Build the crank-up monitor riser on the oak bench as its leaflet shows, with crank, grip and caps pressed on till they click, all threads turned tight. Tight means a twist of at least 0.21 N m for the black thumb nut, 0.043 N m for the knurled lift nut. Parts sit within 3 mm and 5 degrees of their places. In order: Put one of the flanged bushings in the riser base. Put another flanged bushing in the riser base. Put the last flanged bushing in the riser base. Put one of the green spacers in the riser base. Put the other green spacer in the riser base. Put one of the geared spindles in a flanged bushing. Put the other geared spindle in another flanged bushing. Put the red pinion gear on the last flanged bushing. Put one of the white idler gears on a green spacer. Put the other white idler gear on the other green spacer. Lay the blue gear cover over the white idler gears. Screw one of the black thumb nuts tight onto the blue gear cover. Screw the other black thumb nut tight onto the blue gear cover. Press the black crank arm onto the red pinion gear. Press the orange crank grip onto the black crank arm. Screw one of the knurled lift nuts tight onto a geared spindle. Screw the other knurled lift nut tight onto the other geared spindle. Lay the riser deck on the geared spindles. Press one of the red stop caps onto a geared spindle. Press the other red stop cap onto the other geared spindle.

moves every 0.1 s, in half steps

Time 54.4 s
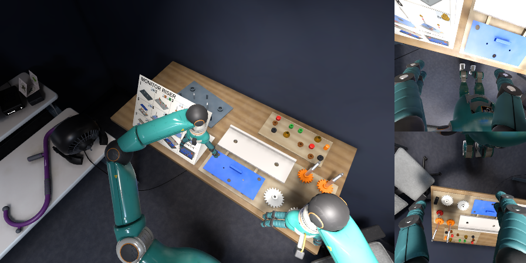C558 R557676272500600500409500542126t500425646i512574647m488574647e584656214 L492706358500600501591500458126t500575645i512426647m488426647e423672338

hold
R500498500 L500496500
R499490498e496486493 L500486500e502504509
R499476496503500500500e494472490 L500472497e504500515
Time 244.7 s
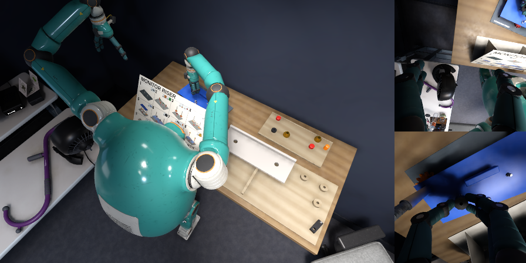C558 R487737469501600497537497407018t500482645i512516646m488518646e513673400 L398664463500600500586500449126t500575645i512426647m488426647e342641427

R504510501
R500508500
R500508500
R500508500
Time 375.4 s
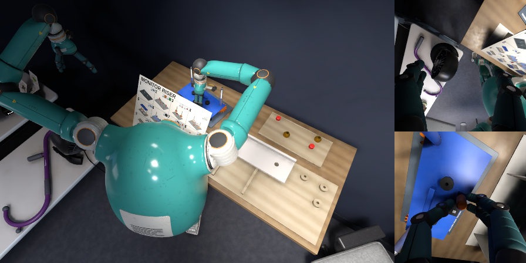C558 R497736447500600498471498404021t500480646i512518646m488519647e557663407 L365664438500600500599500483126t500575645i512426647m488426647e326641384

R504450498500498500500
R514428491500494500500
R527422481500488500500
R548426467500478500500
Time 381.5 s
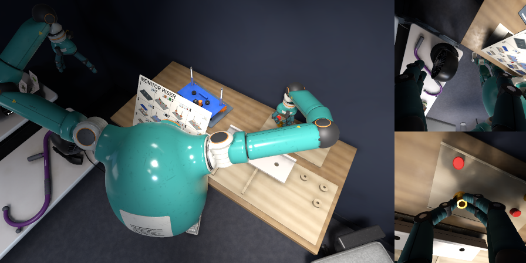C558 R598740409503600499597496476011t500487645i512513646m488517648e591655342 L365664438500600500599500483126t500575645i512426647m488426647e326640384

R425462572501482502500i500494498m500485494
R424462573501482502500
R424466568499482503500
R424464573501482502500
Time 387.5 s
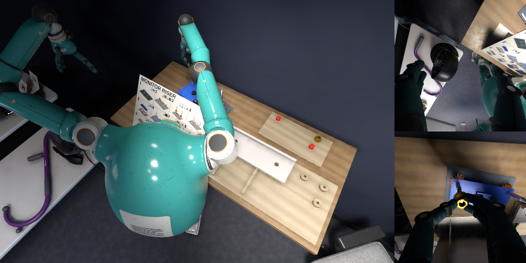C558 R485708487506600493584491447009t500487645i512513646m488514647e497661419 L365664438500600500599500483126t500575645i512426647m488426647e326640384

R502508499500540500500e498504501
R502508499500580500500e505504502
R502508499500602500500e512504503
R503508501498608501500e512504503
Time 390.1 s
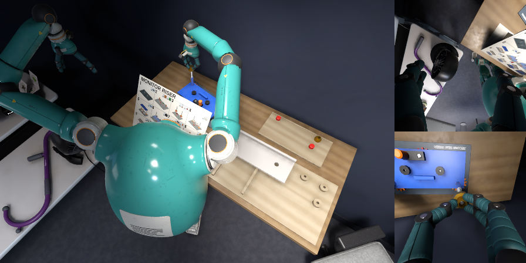C558 R486710487498600508425493566009t500487645i512513646m488514647e525651417 L365664438500600500599500483126t500575645i512426647m488426647e326640384

R503506501500490500500t500502500i500499500m500498500
R501506502500452500500t500499500i500501500m500501500
R502506504500412500500t500497500i500502500m500502500
R500506504499392498500t500496500i500504500m500504500
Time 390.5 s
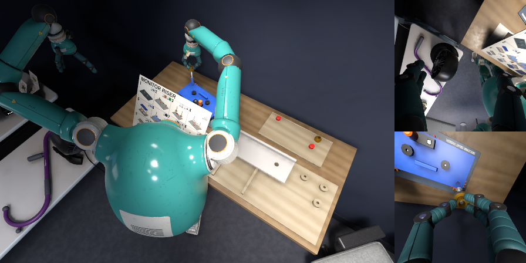C558 R487710487495600506404493528013t500485645i512515646m488515647e525653418 L365664438500600500599500483126t500575645i512426647m488426647e326640384

R500506504499388498500t500494500i500505500m500506500
R499506503499386498500t500494500i500505500m500506500
R499506503499386498500t500494500i500505500m500506500
R498506501499386498500t500498500i500504501m500502500
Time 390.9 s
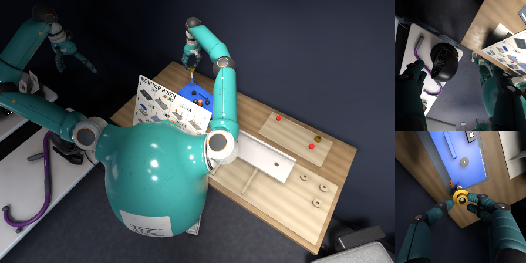C558 R486710488494600499414494449025t500478645i512520646m488521647e520657419 L365664438500600500599500483126t500575645i512426647m488426647e326640384

R496506502501386497500i500503501
R496504502501386497500i500500501m500499500
R496500502501388497500
R497502499502388499500t500505499i500495499m500495499
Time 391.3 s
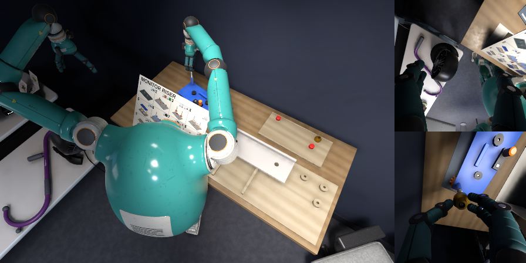C558 R486711488498600494480494402025t500479645i512522647m488521647e512659420 L365664438500600500599500483126t500575645i512426647m488426647e326640384

R497502499502388499500
R499502498502388499500t500505499
R497502499502388499500i500497499m500496499
R499504498501386502500t500505499i500497499
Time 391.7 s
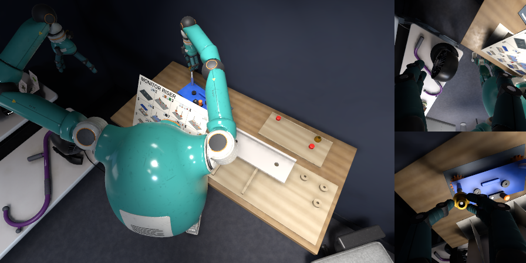C558 R485710487502600495550494414022t500481645i512519646m488519646e509660420 L365664438500600500599500483126t500575645i512426647m488426647e326640384

R499504498501388502500t500503499
R501504497501390502500t500502499i500499500m500497499
R501506497501388502500m500498499
R502506499501386502500t500501500i500500501m500499500
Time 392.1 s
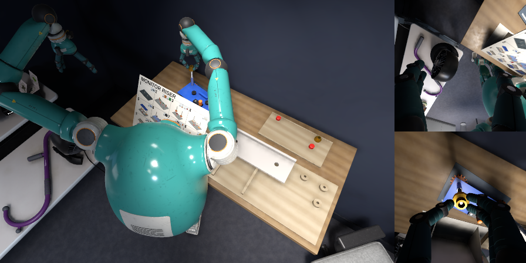C558 R485710487505600497599495489022t500480645i512519646m488519646e512659420 L365664438500600500599500483126t500575645i512426647m488426647e326640384

R500506500502388504500
R502508499500388504500t500502500
R502508499499388503500
R502508499499386503500i500499500
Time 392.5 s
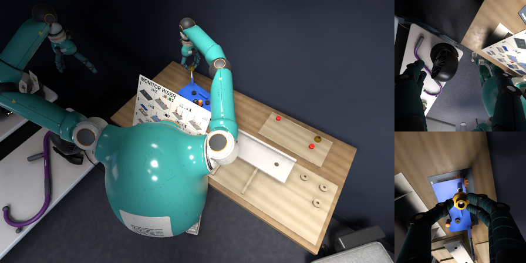C558 R485710486504600500575497566023t500480645i512520647m488519646e516659420 L365664438500600500599500483126t500575645i512426647m488426647e326640384

R502510499499388503500t500502500m500500501
R503510501499388503500t500501500
R503512501498396501500t500505499i500497499m500498500
R503514501498434501500t500506498i500496498m500497499
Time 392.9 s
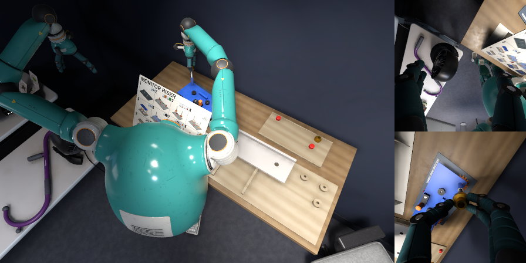C558 R486710487502600501508499600022t500480645i512520647m488518646e518659420 L365664438500600500599500483126t500575645i512426647m488426647e326640384

R502516499i500496499
R502518499498498501500m500497500
R500520500498510501500
R500520500497548499500
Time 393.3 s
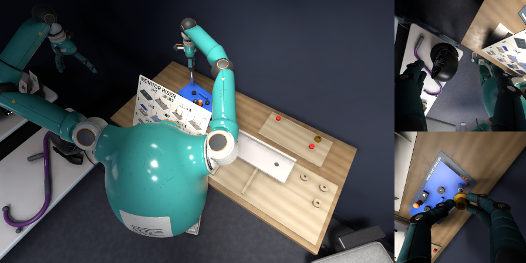C558 R486710486502600501511499599022t500480645i512520646m488519646e519659420 L365664438500600500599500483126t500575645i512426647m488426647e326640384

R500522500497588499500
R499522503498608501500
R499522503498614501500
R501522502498614501500
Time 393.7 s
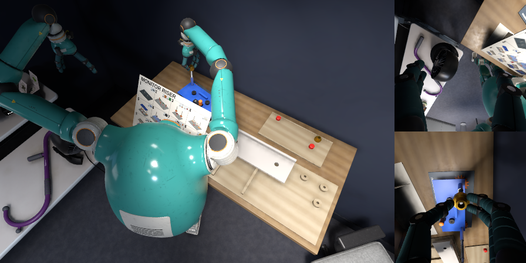C558 R485710487502600500578498563022t500480645i512520646m488519646e518659420 L365664438500600500599500483126t500575645i512426647m488426647e326640384

R501522502498614501500
R501522502497614499500
R501522502497616499500
R502522504500614500500
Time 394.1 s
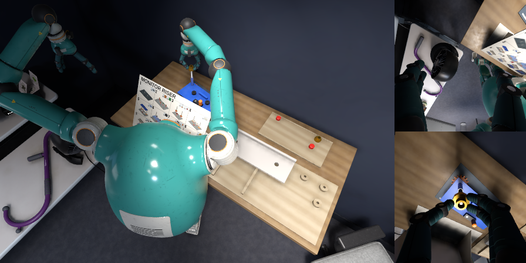C558 R485711487502600499599498486022t500480645i512520646m488519646e516659420 L365664438500600500599500483126t500575645i512426647m488426647e326640384

R502522504500614500500
R503522503498614501500
R503522503498614501500
R503522503500616500500e504500500
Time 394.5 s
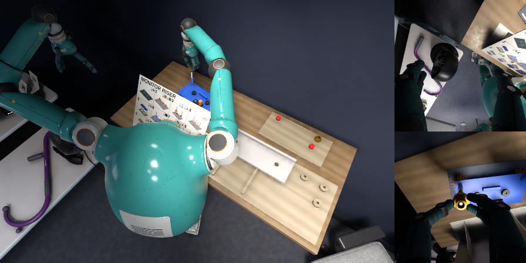C558 R485711487501600499565498424022t500480645i512520646m488519646e516659420 L365664438500600500599500483126t500575645i512426647m488426647e326640384

R503522503499616498500e502498499
R503522503497614499500
R503522501498612501500
R504522500500616500500
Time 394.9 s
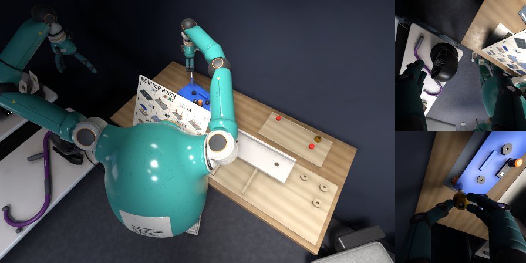C558 R485711487501600499478500403022t500480645i512520646m488519646e516658420 L365664438500600500599500483126t500575645i512426647m488426647e326640384

R506522499499616498500
R504522500497614499500
R503522501499614498500
R504522498499614498500
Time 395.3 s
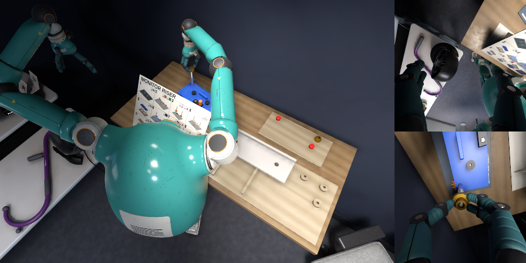C558 R486712487501600500413501451022t500480645i512520646m488519646e517657420 L365664438500600500599500483126t500575645i512426647m488426647e326640384

R504522498499614498500
R504522498497614499500
R501522497497614499500
R501522497497614499500
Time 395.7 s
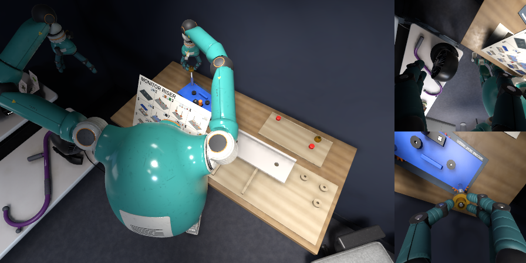C558 R486712487501600501405501531022t500480645i512520646m488519646e518656419 L365664438500600500599500483126t500575645i512426647m488426647e326640384

R501522497499606498500
R501522497499568498500
R502522499497528499500
hold
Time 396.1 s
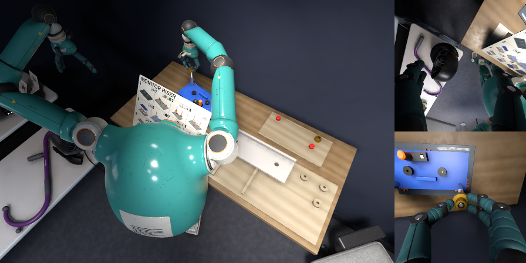C558 R486712487501600501425500566022t500480645i512520646m488519646e518655419 L365664438500600500599500483126t500575645i512426647m488426647e326640384

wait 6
R502512499t500504499i500497499
R502504499497492499500t500501500i500499500m500499500
R502504499498454501500
R500502500500412500500t500501500
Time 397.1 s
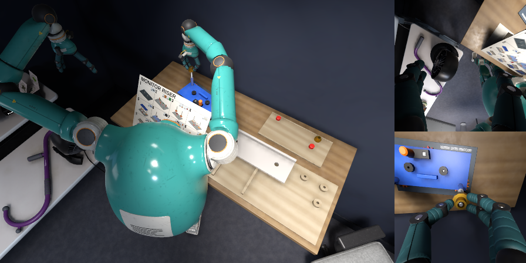C558 R486712487501600500416501554023t500480645i512520646m488519646e518655419 L365664438500600500599500483126t500575645i512426647m488426647e326640384

R502504499500392500500i500499500
R500504500498388501500
R501504502498388501500
R499506503500388500500
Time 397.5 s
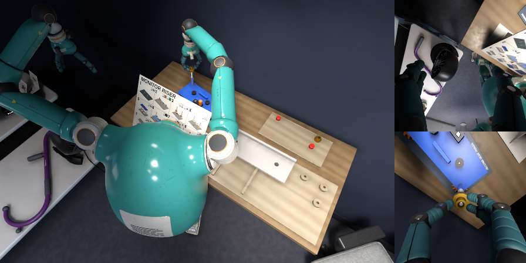C558 R486712487500600500403500477023t500479645i512520647m488519646e518656419 L365664438500600500599500483126t500575645i512426647m488426647e326640384

R501504502500388500500
R500504500500388500500t500502499i500498499
R501506502500388500500
R501506502500388500500
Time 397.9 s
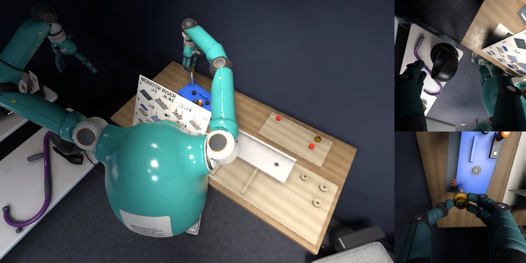C558 R486711487501600500452500412023t500480645i512520646m488519646e517657420 L365664438500600500599500483126t500575645i512426647m488426647e326640384

R498506501499388498500t500502499i500498500
R498506501499388498500
R498506501500388500500t500503500i500497500
R500506500500388500500t500501500i500498499
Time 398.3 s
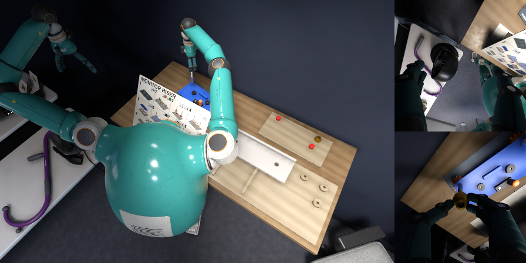C558 R485711487502600499521499402023t500480645i512520647m488519646e516658420 L365664438500600500599500483126t500575645i512426647m488426647e326640384

R502506499500386500500t500504499i500496499m500498500
R500506500498388501500
R500506500498388501500i500497499
R500506500500388500500
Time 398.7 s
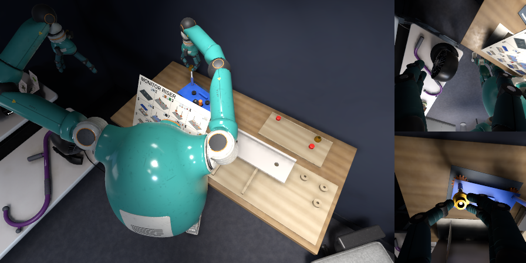C558 R485711487502600499587498450022t500480645i512519646m488518646e515659420 L365664438500600500599500483126t500575645i512426647m488426647e326640384

R502506499500388500500
R502506499500388500500
R502506499500388500500
R500508500499388503500
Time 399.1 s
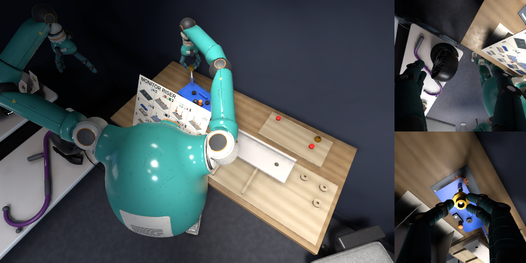C558 R485710487503600500592497540022t500480645i512520646m488518646e517659420 L365664438500600500599500483126t500575645i512426647m488426647e326640384

R502508499498388501500
R503508501500388500500
R503508501500386500500
R503508501498396501500
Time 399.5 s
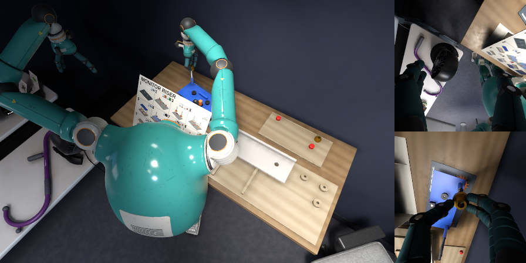C558 R486710486503600501533499594022t500480645i512520646m488518646e518659420 L365664438500600500599500483126t500575645i512426647m488426647e326640384

R502510499498434501500
R500512500
R500514500
R500518500498510501500
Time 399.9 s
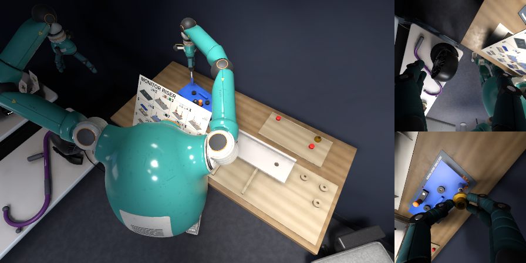C558 R486710486502600501504499600022t500480645i512520646m488518646e518660420 L365664438500600500599500483126t500575645i512426647m488426647e326640384

R501518502498548501500
R501518502500590500500
R498518501499608498500
R499518503498614501500
